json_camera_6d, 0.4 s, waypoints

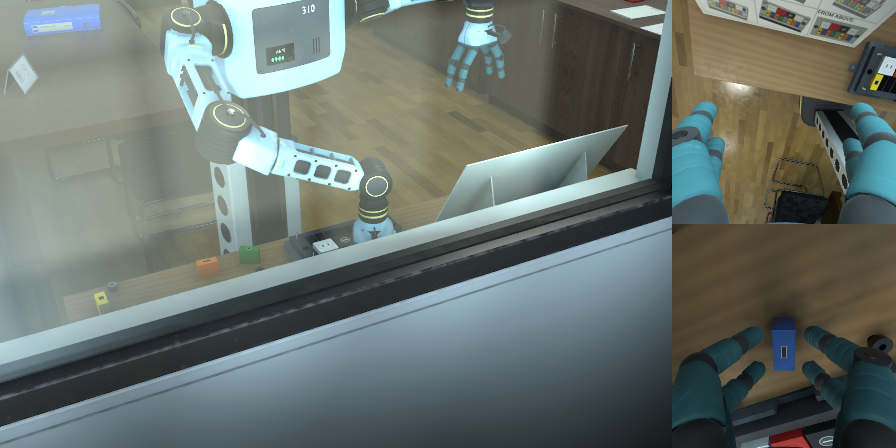R 79 100 1646, 3 86 51, -100 4 -1, 34, tips 19 -25 131, 19 25 131, -19 25 131, -19 -26 131. L 321 -338 1799, 3 86 51, -81 31 -50, 112, tips 19 66 131, 19 -66 131, -19 -66 131, -19 66 131. Base. Camera 966, -3 -86 -51
{"right": {"position": [0.079, 0.100, 1.646], "rotation": [0.030, 0.509, -0.860, -0.999, 0.038, -0.012], "gripper": 0.034, "thumb": [0.019, -0.025, 0.131], "index": [0.019, 0.025, 0.131], "middle": [-0.019, 0.025, 0.131], "ring": [-0.019, -0.026, 0.131]}, "left": {"position": [0.321, -0.338, 1.799], "rotation": [0.586, 0.397, -0.706, -0.810, 0.315, -0.495], "gripper": 0.112, "thumb": [0.019, 0.066, 0.131], "index": [0.019, -0.066, 0.131], "middle": [-0.019, -0.066, 0.131], "ring": [-0.019, 0.066, 0.131]}, "base": [0.000, 0.000, 0.000]}

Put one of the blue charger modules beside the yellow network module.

{"right": {"position": [0.079, 0.107, 1.650], "rotation": [0.031, 0.508, -0.861, -0.999, 0.040, -0.012], "gripper": 0.020, "thumb": [0.019, -0.017, 0.131], "index": [0.019, 0.018, 0.131], "middle": [-0.019, 0.018, 0.131], "ring": [-0.019, -0.018, 0.131]}, "left": {"position": [0.321, -0.338, 1.799], "rotation": [0.586, 0.396, -0.707, -0.810, 0.315, -0.495], "gripper": 0.112, "thumb": [0.019, 0.066, 0.131], "index": [0.019, -0.066, 0.131], "middle": [-0.019, -0.066, 0.131], "ring": [-0.019, 0.066, 0.131]}, "base": [0.000, 0.000, 0.000]}
